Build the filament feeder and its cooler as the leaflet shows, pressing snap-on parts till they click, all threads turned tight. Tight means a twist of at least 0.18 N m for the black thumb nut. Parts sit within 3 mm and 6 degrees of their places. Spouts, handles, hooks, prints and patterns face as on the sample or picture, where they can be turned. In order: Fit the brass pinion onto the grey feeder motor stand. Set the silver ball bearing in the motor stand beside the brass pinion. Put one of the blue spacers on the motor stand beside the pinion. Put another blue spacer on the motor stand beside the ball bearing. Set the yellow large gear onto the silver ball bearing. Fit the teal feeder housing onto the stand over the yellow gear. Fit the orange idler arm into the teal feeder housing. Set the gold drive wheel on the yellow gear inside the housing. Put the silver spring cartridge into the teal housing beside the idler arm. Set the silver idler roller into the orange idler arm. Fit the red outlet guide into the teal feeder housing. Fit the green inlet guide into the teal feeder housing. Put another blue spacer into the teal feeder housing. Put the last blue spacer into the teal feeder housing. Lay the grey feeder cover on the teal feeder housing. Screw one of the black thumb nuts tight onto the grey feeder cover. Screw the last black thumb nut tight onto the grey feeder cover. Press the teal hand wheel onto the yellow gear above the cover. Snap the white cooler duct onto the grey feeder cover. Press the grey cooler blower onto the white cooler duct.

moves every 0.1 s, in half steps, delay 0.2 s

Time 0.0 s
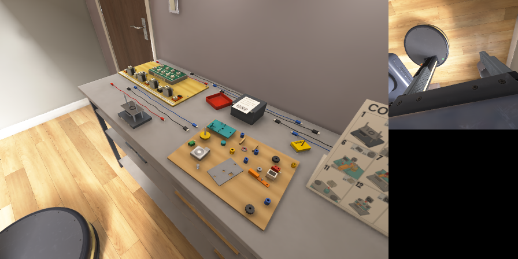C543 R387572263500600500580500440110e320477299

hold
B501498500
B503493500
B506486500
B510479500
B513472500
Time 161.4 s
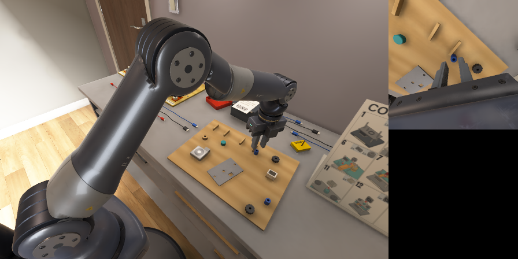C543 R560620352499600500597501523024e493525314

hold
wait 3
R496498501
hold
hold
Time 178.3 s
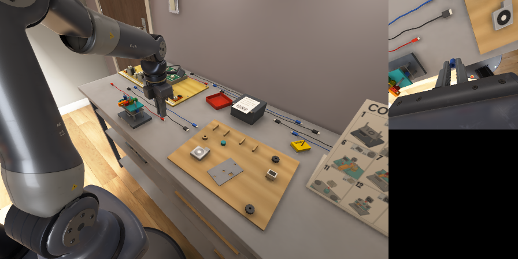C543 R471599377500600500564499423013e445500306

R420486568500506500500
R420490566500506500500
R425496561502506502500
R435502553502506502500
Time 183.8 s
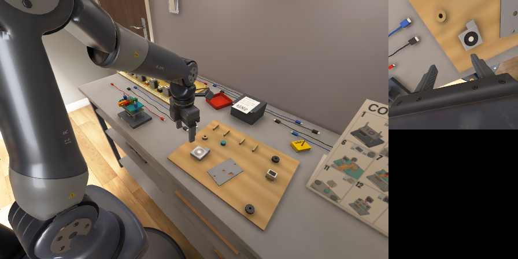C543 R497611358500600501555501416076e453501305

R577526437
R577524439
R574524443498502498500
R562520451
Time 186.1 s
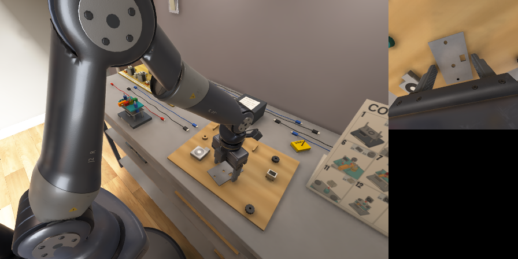C543 R528629333500600500554500416076e476509304

hold
R500498498502500500478
hold
hold
hold
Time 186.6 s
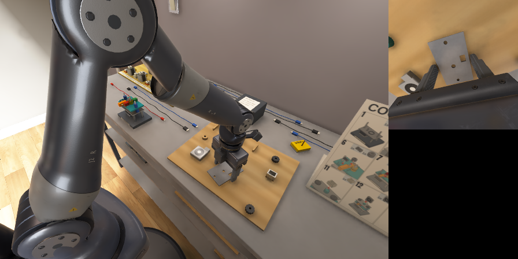C543 R528629333500600501554501416068e477509304

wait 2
R498494502
R495482503
R483470513500492500500
R462462529500478500500
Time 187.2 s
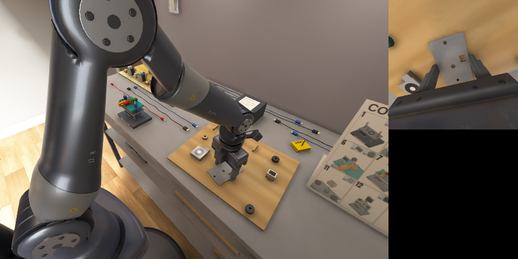C543 R528628333500600501553501416066e476509304

R443458544500470500500
R433462550500466502500
R431466554500464502500
R430470556500462500500
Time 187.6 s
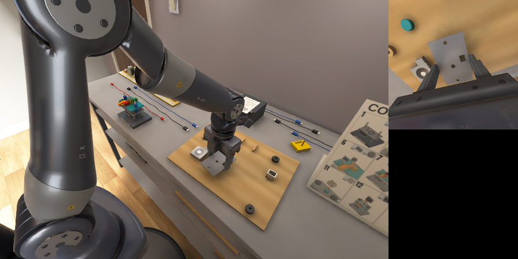C543 R521621339500600501565501424066e468505303

R433472554500464500500
R431472554500464500500
R431474554502464500500
R431474554502462502500
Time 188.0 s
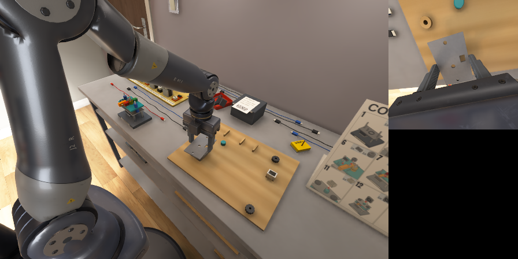C543 R506614351500600500583500445066e459502305

R433474554500464502500
R433476554500464502500
R431478554502464500500
R431478554502464500500
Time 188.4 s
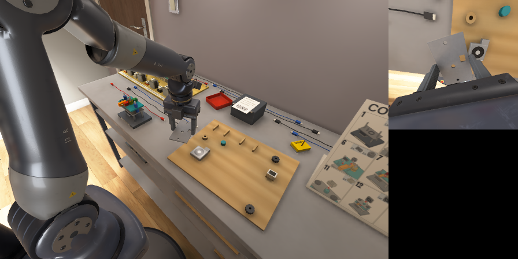C543 R491608364500600500595500470066e452501306

R431478554500464500500
R433478554500464502500
R433478554500462502500
R433478554502462500500
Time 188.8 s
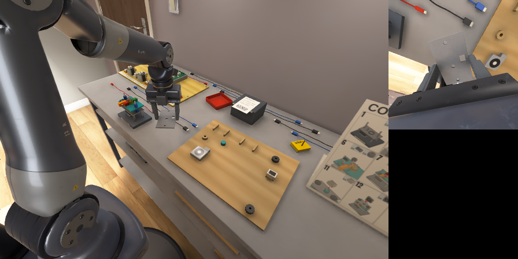C543 R476603376500600500600500497066e447501309

R433480554502464500500
R431480554500464502500
R433482554500464502500
R433484552502464500500
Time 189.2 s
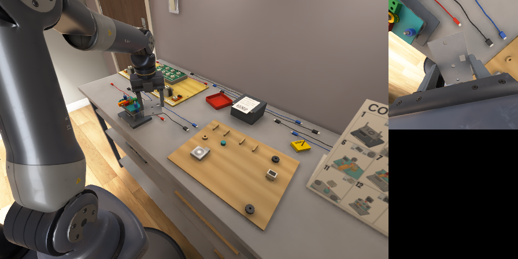C543 R461599389500600500597500526066e443503315

R433484552502464500500
R433486552500464500500
R437496551500466500500
R445508544502470500500
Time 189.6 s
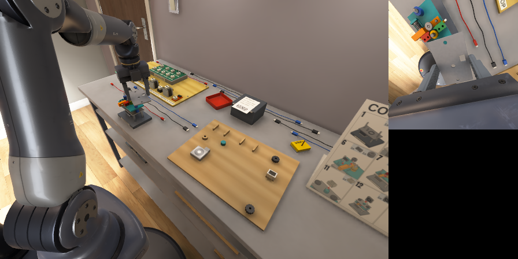C543 R446595401499600500586501552066e439506323

R462516529502478502500
R481520513
R498516500
hold
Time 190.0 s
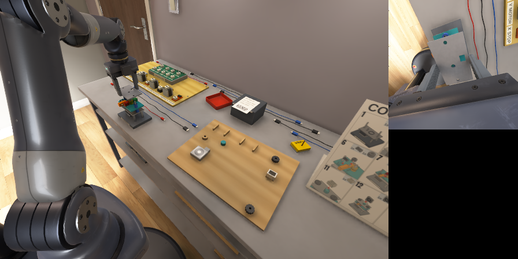C543 R434597411499600499572501570066e435511331

hold
R500498498
hold
hold
hold
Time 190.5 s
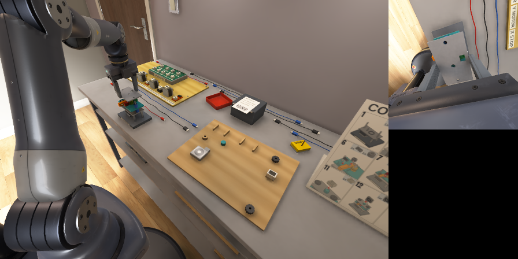C543 R433599412499600500571501570066e434511332

R503498496
hold
R503498496
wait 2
R500506498
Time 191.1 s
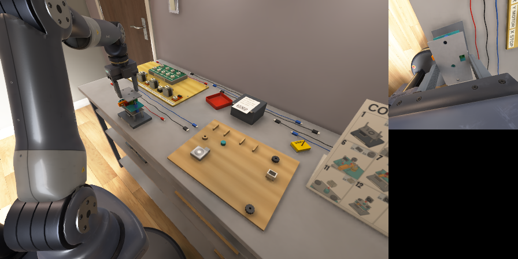C543 R433599412499600500571501570066e434511332

R500512498
R501512496500498500500
R503508496
R502512498
R500518498
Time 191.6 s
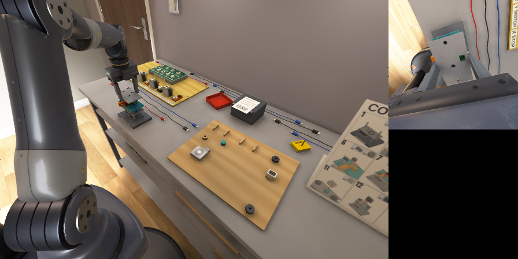C543 R433601411499600499571501571066e434512332

R500518498
R500510498
R500504498
hold
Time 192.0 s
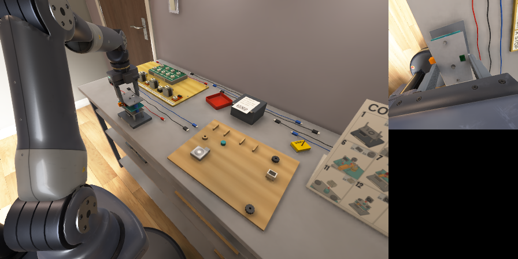C543 R433605411499600499571501571066e434513334

hold
R502500498500500500510
R502500498500500500506
hold
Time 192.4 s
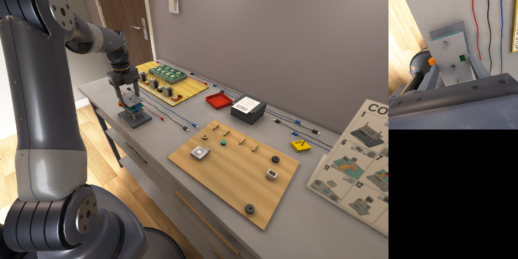C543 R433605411499600500571501571066e434513334

hold
R501490496
R501478496
R516474483
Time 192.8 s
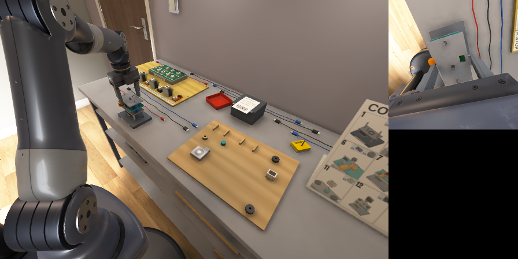C543 R433605412499600500571501571072e435513334

R540476459
R561486436500498500500
R571498424
R578506419
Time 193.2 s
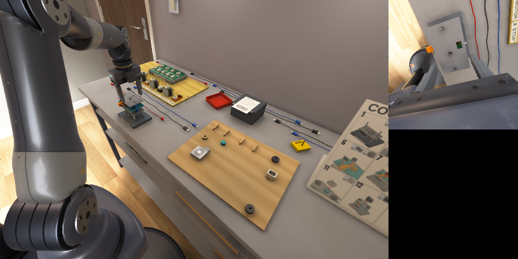C543 R439601406499600500571501571072e436509329

R578508419500498498500
R578510419500496498500
R578512419
R578512419498498500464
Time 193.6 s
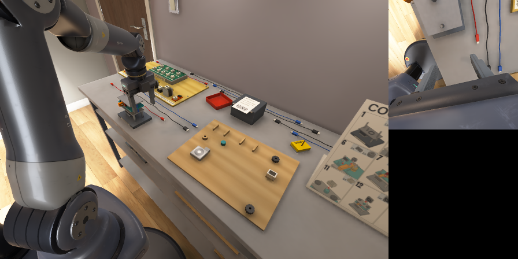C543 R456602388499600500569500572072e441503316

R578512421498498500500
R578514421
R578516419500498500500
R578514421500496498500
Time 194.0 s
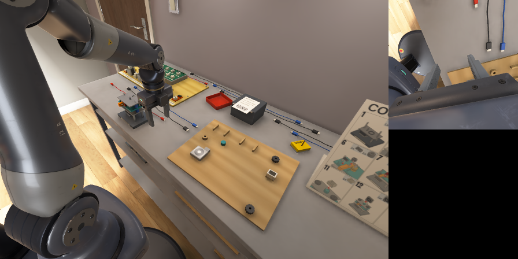C543 R473605371499600500568501573057e445500306

R578514421
R578516421498498498500
R578516421498498500500
R578516421498498500500
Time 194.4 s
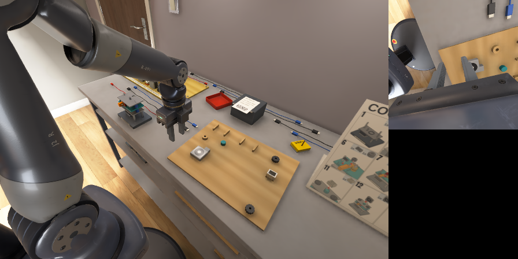C543 R489609353499600500567500575036e448499299

R578516419
R578516421500498498500
R580518422500496498500
R580518422
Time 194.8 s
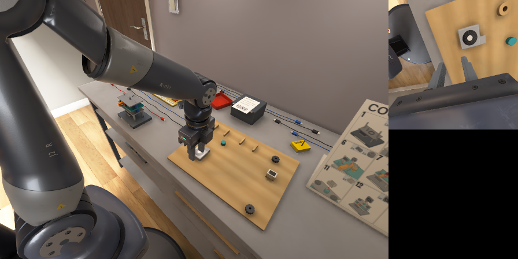C543 R506612335499600500566501576036e454499296

R580516422498498500500
R578516423498498500500
R580518422498498498500
R570516430498498498500
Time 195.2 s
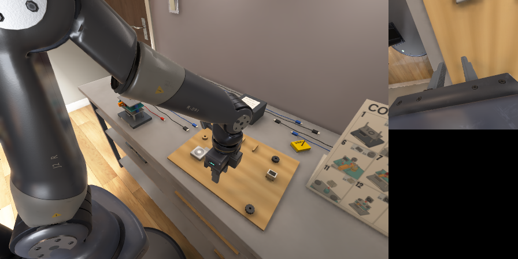C543 R523616318498600500564501577036e463501294

R558512442
R547510454
R535508466500498500500
R523504476
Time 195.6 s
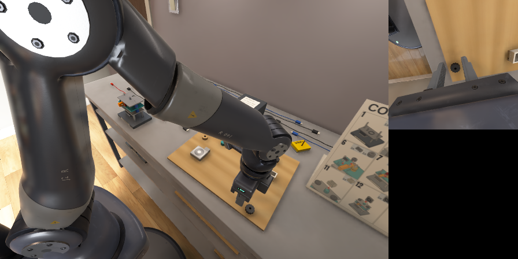C543 R537620303499600500563501578036e474505290

R510502490
R502500498
hold
hold
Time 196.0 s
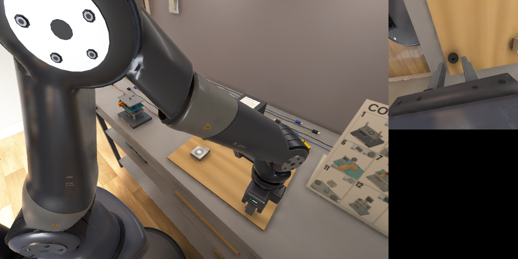C543 R541621299499600500562501578036e478507288

hold
hold
R496500501
R495500503
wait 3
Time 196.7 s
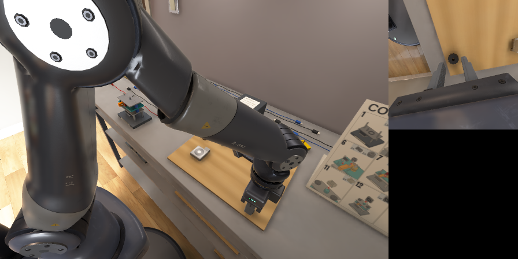C543 R541621299499600500562501578036e478507289

R500514498
R500530498498498498500
R500532498
R500524500500498500500
R500514500
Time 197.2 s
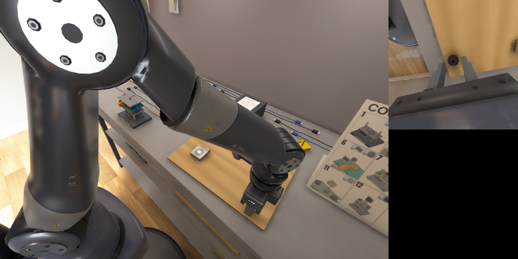C543 R541624299499600500562501579036e480508289

hold
hold
hold
R498498500500500500478
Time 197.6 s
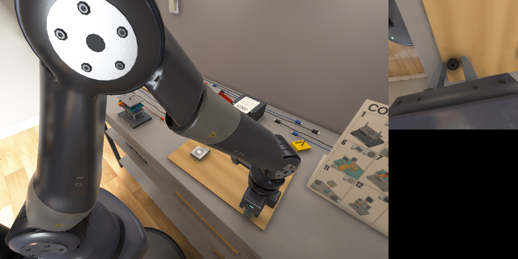C543 R541628299499600499561501579036e482509290

hold
hold
hold
hold
hold
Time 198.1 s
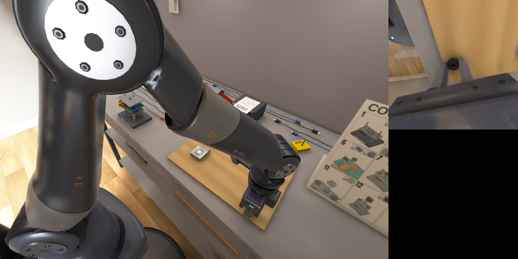C543 R541627299499600499561501579025e482509290

R498494502
R492486509
R475476524
R453468544
R438466559
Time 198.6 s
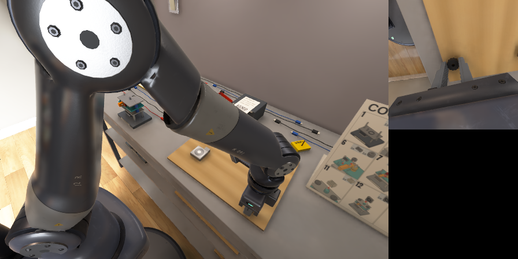C543 R540626300499600499561501579025e481508290

R430468570
R425470573500498500500
R422472577
R424474577
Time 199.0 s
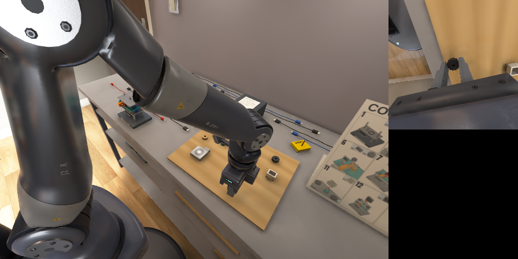C543 R528619312500600499561501579025e469503293

R425476575
R423476575502498502500
R422476577
R422478579
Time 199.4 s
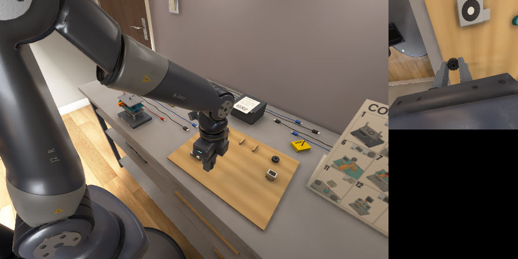C543 R512613329500600498560501580023e457500295

R424478579502500500500
R424478577502498500500
R424480577
R424480577
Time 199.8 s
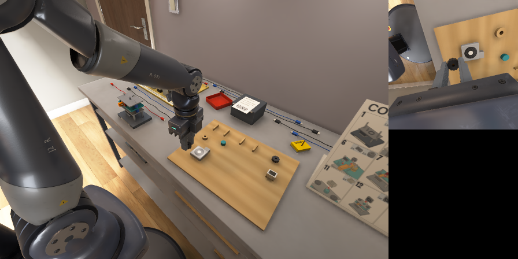C543 R495609347500600499560501580023e450498297

R424480579
R422480579
R422480577502498502500
R424480579
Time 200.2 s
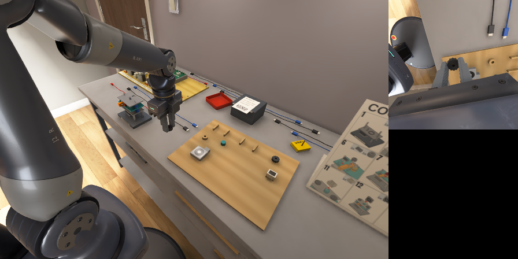C543 R478604364500600499559501581023e446499301

R424482579
R424482577
R422484577500498500500
R424484577
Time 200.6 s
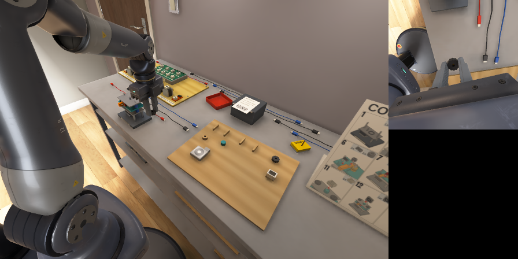C543 R461600381500600499558501581023e443501310

R424484577
R425486575
R423490575502498502500
R427494572
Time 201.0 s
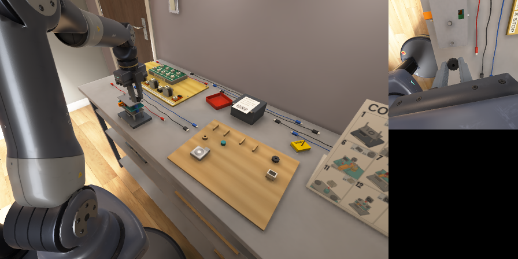C543 R445597399500600499558501582023e438505321

R434502567
R450510550
R473516523
R493514505
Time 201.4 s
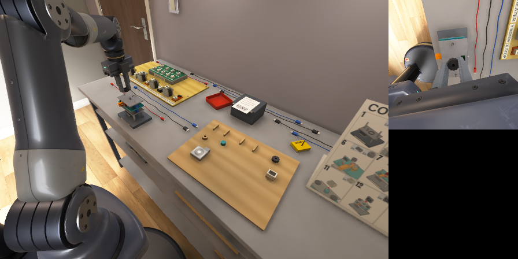C543 R429596415500600499557501582023e432513334

hold
hold
hold
hold
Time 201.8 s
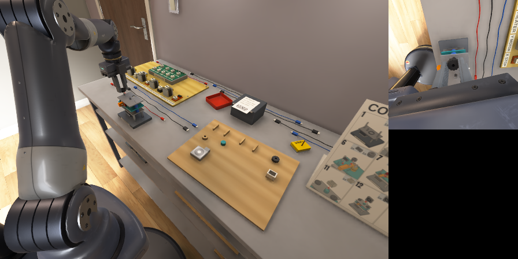C543 R425599419499600499557501582023e431516338

hold
R503498496
R503498494
R503498496
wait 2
R500502500500500498500
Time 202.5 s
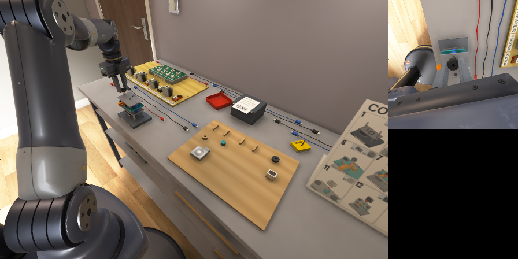C543 R425599419499600499557501582023e431516338

R497508504
hold
R500502500502500500500
R500498498
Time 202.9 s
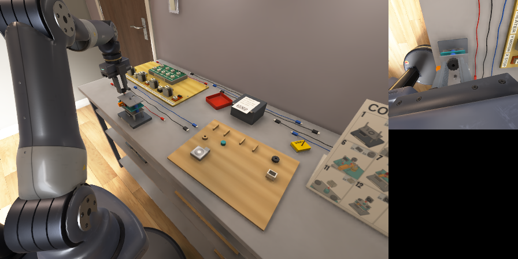C543 R425600419500600499557500582023e431516338

hold
hold
R500502498
R501508496
R501510496
